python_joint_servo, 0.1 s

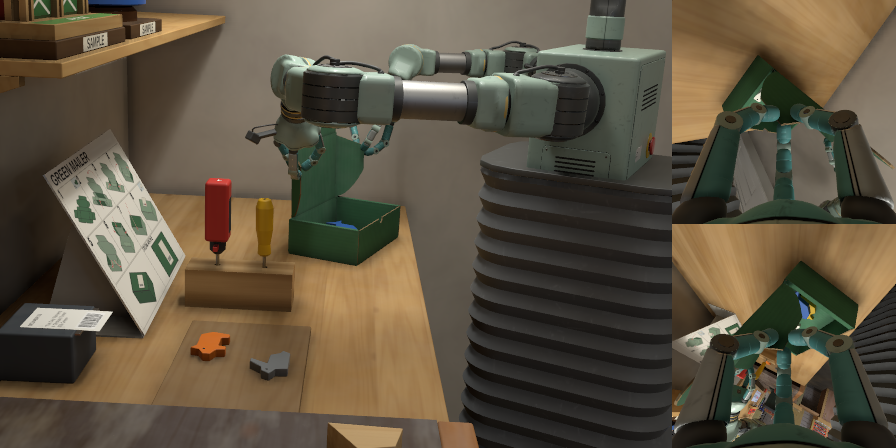R joints 90 48 -89 90 -91 72 14, 582 -178 1057, 17 54 -82, -98 1 -20, 15, tips 0 -16 144, 13 7 144, -13 8 143. L joints 93 44 -93 98 -98 64 23, 577 125 1061, 24 -51 -82, 94 -9 34, 14, tips 0 17 145, 12 -7 144, -12 -7 144. Torso joints 428. Base. Camera -312 1636 1438, 45 -85 -27, -88 -48 5
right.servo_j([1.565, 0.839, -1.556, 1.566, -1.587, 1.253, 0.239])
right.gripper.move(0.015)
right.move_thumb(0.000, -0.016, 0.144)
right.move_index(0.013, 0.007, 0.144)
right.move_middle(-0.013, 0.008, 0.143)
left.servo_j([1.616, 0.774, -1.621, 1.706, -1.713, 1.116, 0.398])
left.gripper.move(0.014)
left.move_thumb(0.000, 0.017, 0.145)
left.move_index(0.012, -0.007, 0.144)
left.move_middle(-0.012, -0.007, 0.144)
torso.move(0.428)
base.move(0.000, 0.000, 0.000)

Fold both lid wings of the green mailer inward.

right.servo_j([1.560, 0.833, -1.557, 1.567, -1.592, 1.245, 0.248])
right.gripper.move(0.019)
right.move_thumb(0.000, -0.020, 0.147)
right.move_index(0.014, 0.008, 0.147)
right.move_middle(-0.015, 0.009, 0.146)
left.servo_j([1.607, 0.767, -1.623, 1.706, -1.721, 1.107, 0.409])
left.gripper.move(0.019)
left.move_thumb(0.000, 0.016, 0.146)
left.move_index(0.019, -0.011, 0.147)
left.move_middle(-0.012, -0.007, 0.147)
